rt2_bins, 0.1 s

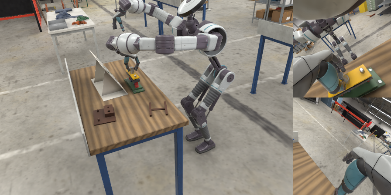R 592 -518 333, 1 1 -100, 31 -95 -1, 119, tips 21 -14 152, 30 130 154, 6 130 155. L 654 0 148, 0 1 -100, 100 3 0, 30, tips 16 -31 153, 34 -81 155, 9 -81 154. Base. Camera 1107 1622 894, -27 -81 -52, -93 36 -8

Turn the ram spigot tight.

0 128 128 128 128 128 128 0 128 128 128 128 128 128 128 128 128 128 128 128 128 128 153 204 130 125 128 128 130 128 128 130 128 128 128 128
